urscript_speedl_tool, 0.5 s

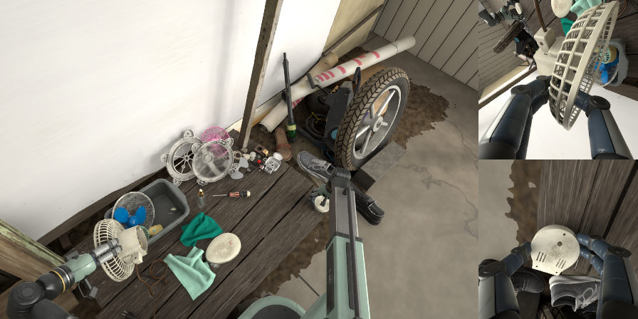R 467 1203 599, 0 100 0, -86 0 51, 68, tips 0 -48 145, 12 35 146, -12 39 147. L -290 876 279, 47 56 68, -73 68 -7, 0, tips 0 8 144, 12 -5 146, -12 -6 146. Camera 1340, 7 82 56, 100 -8 0

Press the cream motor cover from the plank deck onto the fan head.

speedl(in_tool([0.115, 0.078, -0.150, 0.06, 0.28, 0.32]), a=5) # right
rq_move(149) # right
set_thumb([0.000, 0.000, 0.000]) # right
set_index([0.000, 0.000, 0.000]) # right
set_middle([0.000, -0.002, -0.002]) # right
speedl(in_tool([0.000, 0.000, 0.000, 0.00, 0.00, 0.00]), a=5) # left
rq_move(255) # left
set_thumb([0.000, 0.000, 0.000]) # left
set_index([0.000, 0.000, 0.000]) # left
set_middle([0.000, 0.000, 0.000]) # left
